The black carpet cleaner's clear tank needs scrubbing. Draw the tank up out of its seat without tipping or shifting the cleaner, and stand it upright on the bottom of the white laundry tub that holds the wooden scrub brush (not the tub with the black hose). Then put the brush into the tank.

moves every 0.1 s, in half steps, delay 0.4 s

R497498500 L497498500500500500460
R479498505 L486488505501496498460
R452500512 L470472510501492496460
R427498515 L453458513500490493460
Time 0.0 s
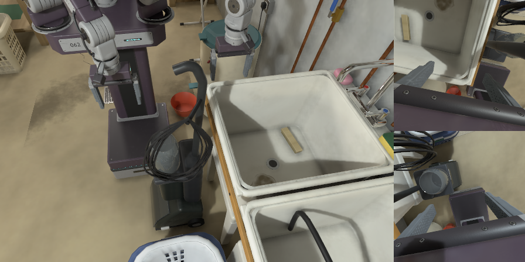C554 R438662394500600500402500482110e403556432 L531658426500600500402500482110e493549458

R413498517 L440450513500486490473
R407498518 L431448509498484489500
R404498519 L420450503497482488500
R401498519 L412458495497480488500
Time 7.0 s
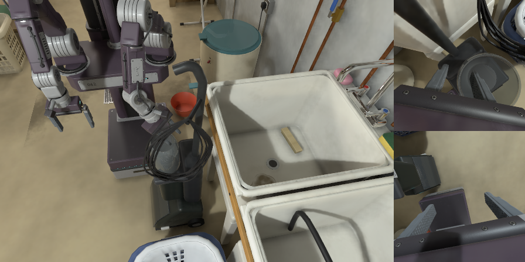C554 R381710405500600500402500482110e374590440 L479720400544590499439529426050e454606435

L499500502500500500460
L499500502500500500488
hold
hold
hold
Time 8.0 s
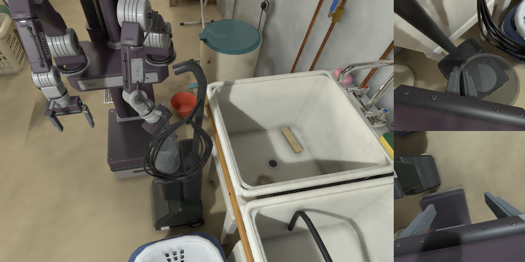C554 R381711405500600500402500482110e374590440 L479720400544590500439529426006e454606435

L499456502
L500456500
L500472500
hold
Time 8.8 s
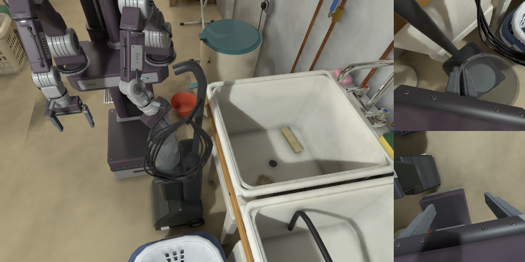C554 R381710405500600500402500482110e374590440 L479709400544590500439530426006e455600442

L504418525505504494500
L506410532506506492500
L507402540508508493500
L508398546509510492500
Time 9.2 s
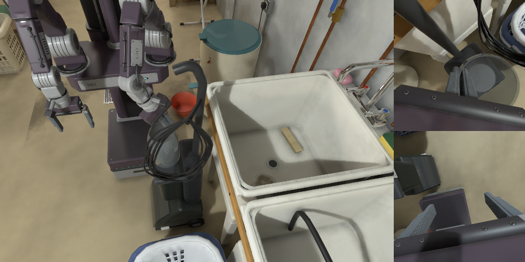C554 R381711405500600500402500482110e374590440 L480701401544590500438530427006e455595448

L510396550510510490500
L512396554511510488500
L517396555511510488500
L522398554511508488500
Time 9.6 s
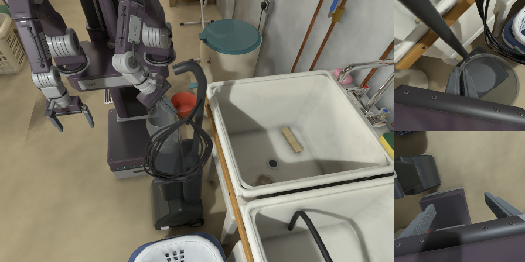C554 R381711405500600500402500482110e374590440 L481684407548588501436536432006e456589459

L530400554512508487500
L541404555512510484500
L552408551513510482500
L568414545517510480500
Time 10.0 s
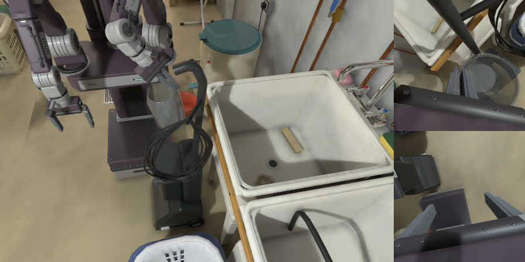C554 R381711405500600500402500482110e374590440 L483662418554584503434545440006e458585475

L584422537518510479500
L598438525518512479500
L607452514517514477500
L612466503517516477500
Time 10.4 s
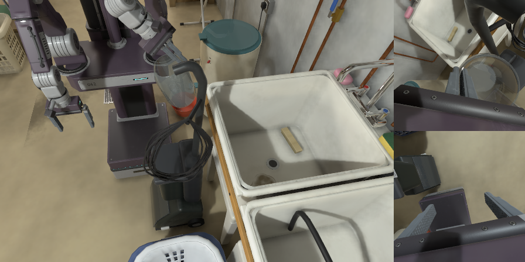C554 R381710405500600500402500482110e374590440 L493640430564576507435559451006e461584489

L614480494515516479500
L613494484516516482500
L611504478515516483500
L609516471512516484500
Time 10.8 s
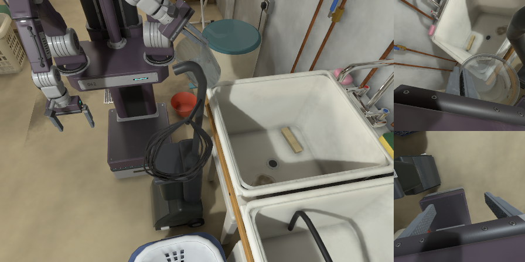C554 R381710405500600500402500482110e374590440 L512629435574567510440571464006e461584491

L605524468511516486500
L601532465510516490500
L597540462509516492500
L593548462508514493500
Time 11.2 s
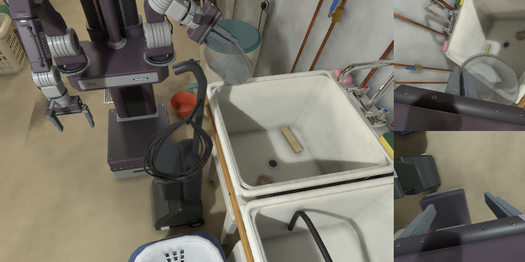C554 R382710405500600500402500482110e374590440 L536628432583556508447582479006e460584487

L587554463506512495500
L585562463506510495500
L582568466506508495500
L576574471505508496500
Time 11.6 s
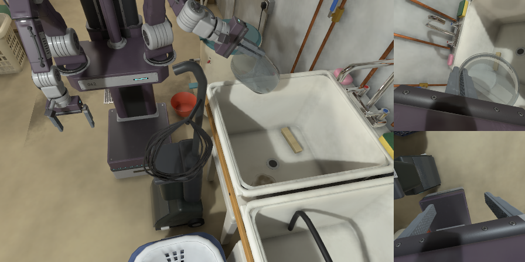C554 R382710405500600500402500482110e374590440 L558635425587549502452587490006e467585476

L572578476505506496500
L569584484506502495500
L566588492506500495500
L560590500506498492500
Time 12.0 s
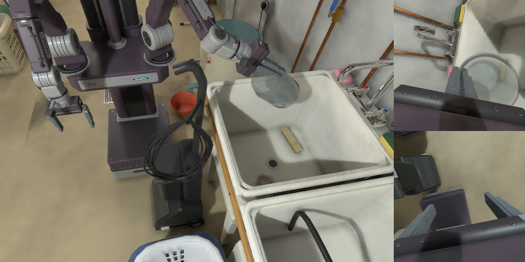C554 R382710405500600500402500482110e374590440 L577648417589545499455589497006e480590463

L556592509507498490500
L550594517510496487500
L545594523510494487500
L538590526510494487500
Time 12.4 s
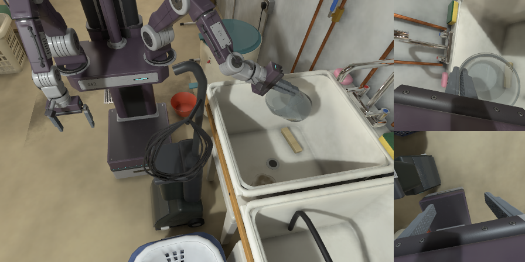C554 R382710405500600500402500482110e374590440 L593666413590543499457590501006e494602452

L530584527510494487500
L521578523508494489500
L514570518506496492500
L509562514505498494500
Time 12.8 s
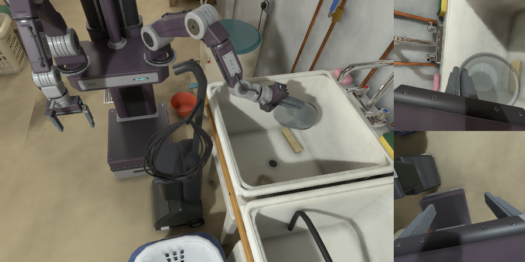C554 R382710405500600500402500482110e374590440 L606689417594534505466594506006e508624443

L504552511504498495500
L500544507
L499532504501500498500
L498518503
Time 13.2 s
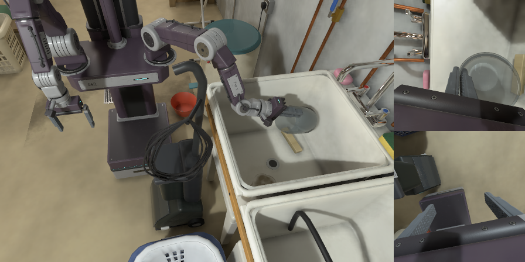C554 R382710405500600500402500482110e374590440 L610703420596527510472596509006e513637441

hold
hold
hold
L499496502501500498500
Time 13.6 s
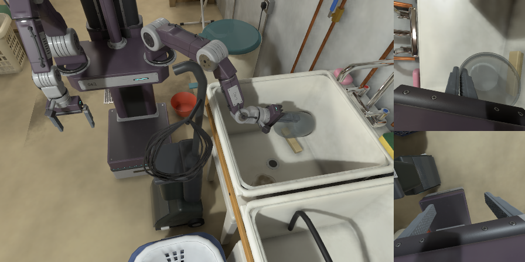C554 R382710405500600500402500482110e374590440 L611713422596525511474596511006e515647440

hold
L499498502
L500502503502500497500
L502508504505500496500
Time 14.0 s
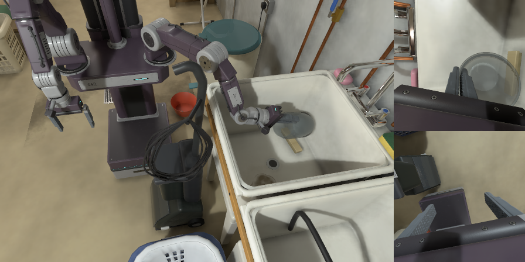C554 R382710405500600500402500482110e374590440 L611714422596525511474596511006e515647440

L502512504505502496500
L504514505505502496500
L504512505505502496500
L502514504
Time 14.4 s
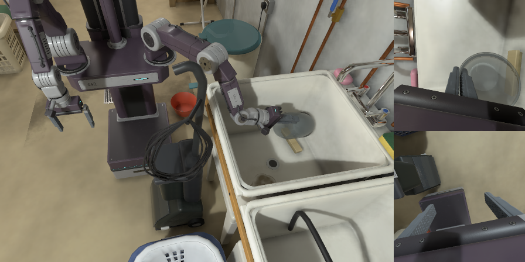C554 R382710405500600500402500482110e374590440 L612716422597523512475596512006e515650440

L502512501504500498500
L499510502498498499500
L496500505491496498500
L496492509485492497500
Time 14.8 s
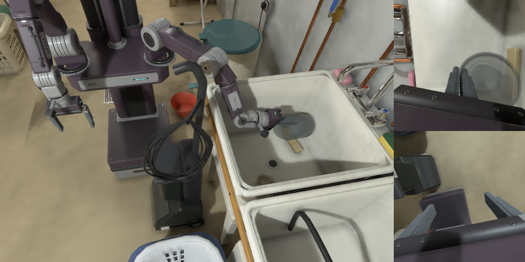C554 R382710405500600500402500482110e374590440 L613719423597521511477596516006e516654440

L494488511480488497500
L494488511476484499500
L493486510476480502500
L491486508479478505500
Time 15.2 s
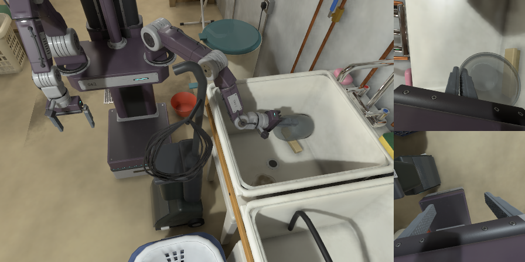C554 R382710405500600500402500482110e374590440 L613721424597521513477597510006e516657440

L488486506481478506500
L486488502482480507500
L484490498486480509500
L482492494487482510500
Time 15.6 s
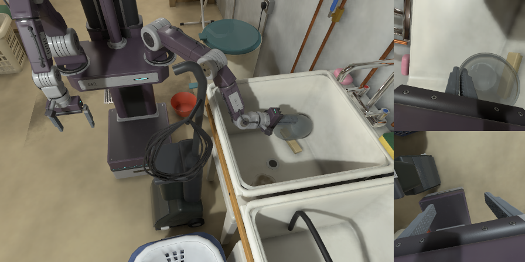C554 R382710405500600500402500482110e374590440 L612719426594525521476597492006e515655439

L479492492488484509500
L478494489488486506500
L478496489489486504500
L475496487489486504500
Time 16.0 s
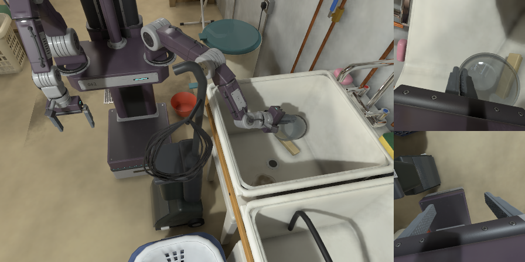C554 R382710405500600500402500482110e374590440 L609718426588536532471593476006e513653437

L473498485489488504500
L476498485489490502500
L478500486489492502500
L481500486492492501500
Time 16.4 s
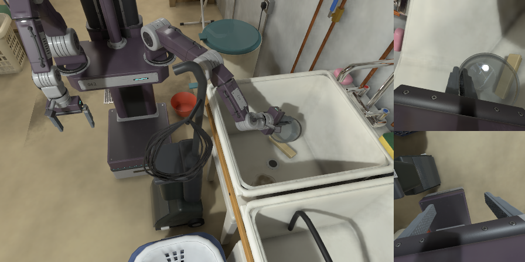C554 R382710405500600500402500482110e374590440 L605717423582543539470589466006e511653435

L486500489492494501500
L490500493494496501500
hold
L497502500497500500500
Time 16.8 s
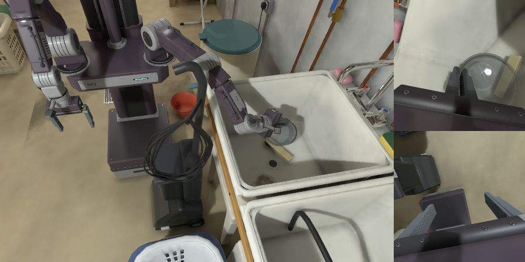C554 R382710405500600500402500482110e374590440 L599717420578547542471586458006e509655433

hold
L500502500
hold
hold
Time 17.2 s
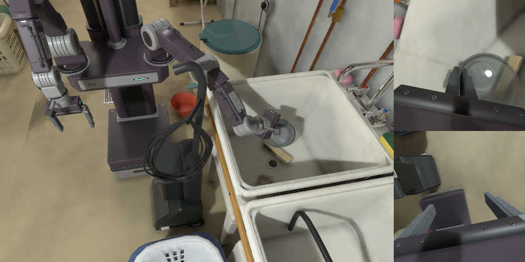C554 R382710405500600500402500482110e374590440 L598717419577547543472585456006e508655432

L501496508493496502500
L504494515489492504500
L506494522484490508500
L508494526483488510500
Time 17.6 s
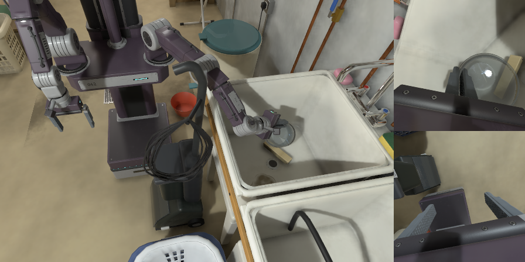C554 R382710405500600500402500482110e374590440 L598717419577547543472585456006e508655432

L509494529480486510500
L506496532477484511500
L503500532478480513500
L501502533478478513500
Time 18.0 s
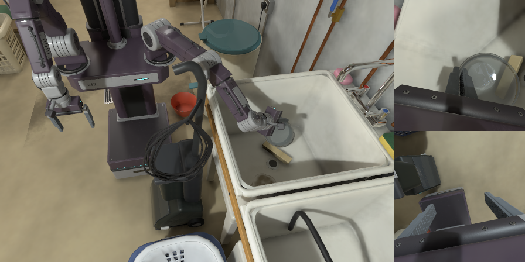C554 R382710405500600500402500482110e374590440 L599717422572555543471580447006e510652434

L497506530479478512500
L495506531480480510500
L487508530480478510500
L486508529480478510500
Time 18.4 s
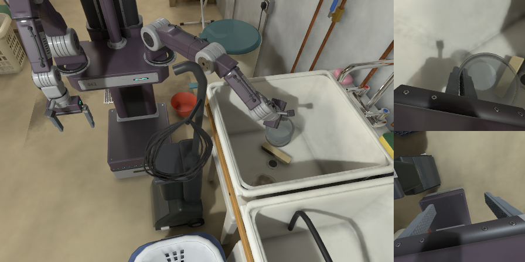C554 R382710405500600500402500482110e374590440 L601717428560569542472567431006e514648439

L484506525484480508500
L483506520486482505500
L489502512492490504500
hold
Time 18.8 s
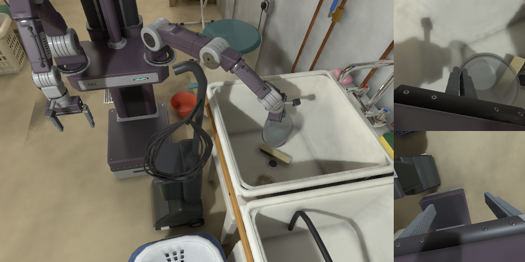C554 R382710405500600500402500482110e374590440 L599720434547579539479553418006e518646443

L496496502
L497496500498500499500
hold
hold
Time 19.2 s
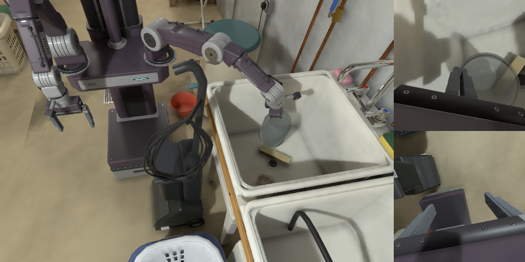C554 R382710405500600500402500482110e374590440 L597721438540584536485545412006e520643447

hold
hold
hold
L496494502
hold
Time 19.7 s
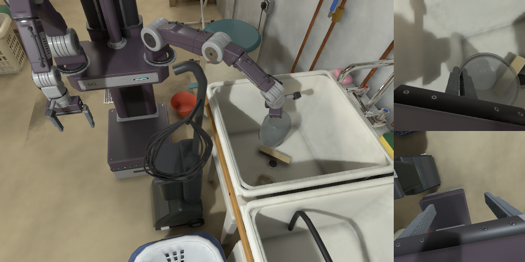C554 R382710405500600500402500482110e374590440 L597721438540584536485545412006e519643447

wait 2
L498480499499500502500
L498464496499504502500
L494456488496510502500
L489458474495516504500
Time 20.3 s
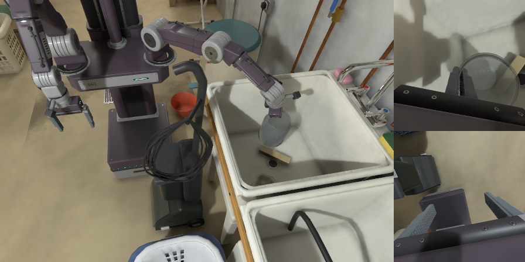C554 R382710405500600500402500482110e374590440 L597721438540584536485545412006e519642447

L485466459494522505500
L482478450494526505500
L480488440492530504500
L478492432492532504500
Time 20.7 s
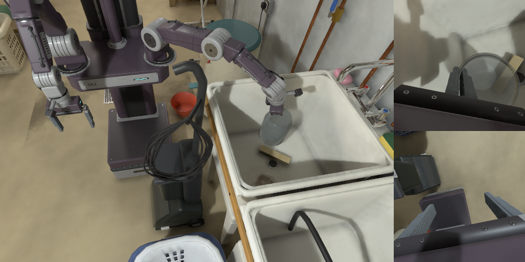C554 R382710405500600500402500482110e374590440 L596715436540586533480543412006e518635448

L476496425494534505500
L474500421494536505500
L471504419494538505500
L471508419495536504500
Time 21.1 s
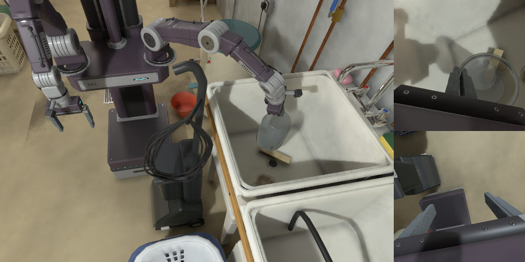C554 R382710405500600500402500482110e374590440 L593711424542588520461538416006e514630446

L471512419495534504500
L471516421495534504500
L471522429495532504500
L475526437496528502500
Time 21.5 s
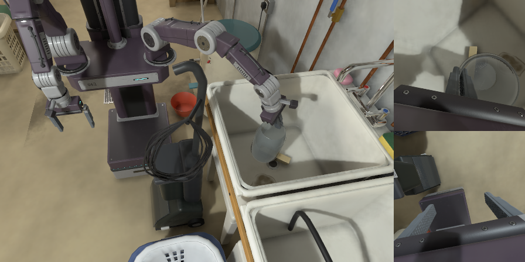C554 R382710405500600500402500482110e374590440 L587712407542591506438533429006e512631442

L481532451497520500500
L485538467499514502500
L491536481499510502500
L494530491
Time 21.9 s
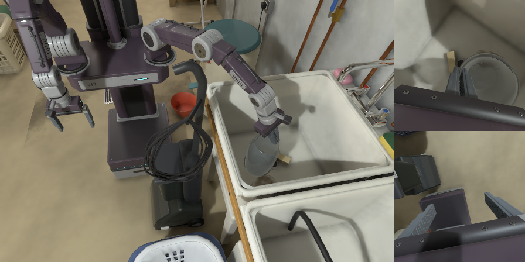C554 R382710405500600500402500482110e374590440 L581717391540592493422530445006e510637437

L497522498
L496514502
L496506502
hold
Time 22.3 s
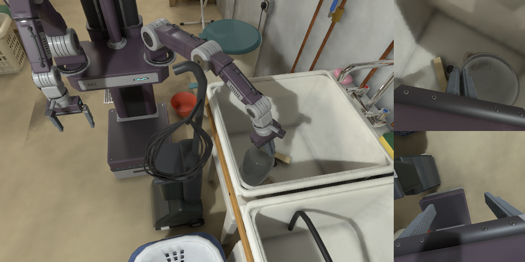C554 R382710405500600500402500482110e374590440 L579724384538592489417529452006e510644435

hold
hold
hold
L499498502
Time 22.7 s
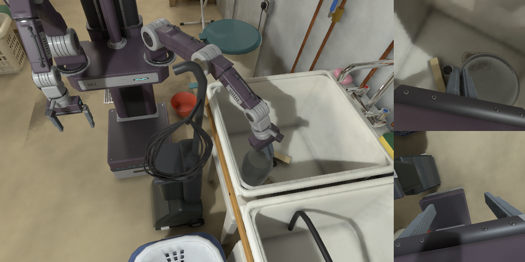C554 R382710405500600500402500482110e374590440 L579729384538592489417529452006e510647435

L499500502
hold
L497500500
L496502502
L499496502
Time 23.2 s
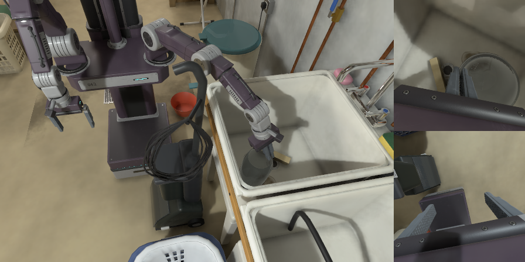C554 R382710405500600500402500482110e374590440 L579729384538592489417529452006e510647435

hold
hold
hold
hold
hold
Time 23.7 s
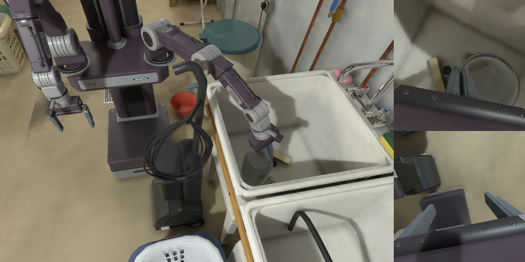C554 R382710405500600500402500482110e374590440 L579729384538592489417529452006e510648435

L496496502500500500540
L496496502500500500540
L497496500500500500540
L499498502500500500531
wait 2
